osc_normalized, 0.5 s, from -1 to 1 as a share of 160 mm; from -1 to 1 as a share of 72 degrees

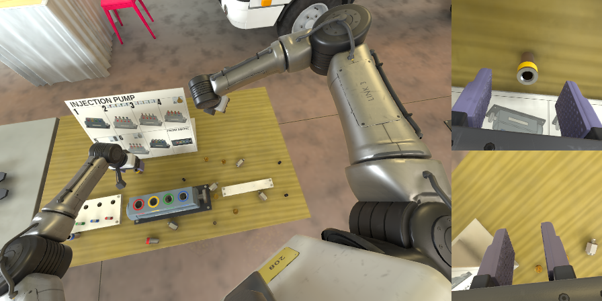R 553 -240 267, 24 -42 -87, -86 -50 0, 33. L 614 191 79, 0 0 -100, 50 87 0, 71. Base. Camera 207 -33 786, 31 -22 -93, -57 -82 0

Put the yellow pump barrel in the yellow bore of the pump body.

[0.000, 0.000, 0.000, 0.000, 0.000, 0.000, 0.31, -0.014, 0.006, -0.129, -0.003, -0.001, -0.002, 0.34, 0.000, 0.000, 0.000]
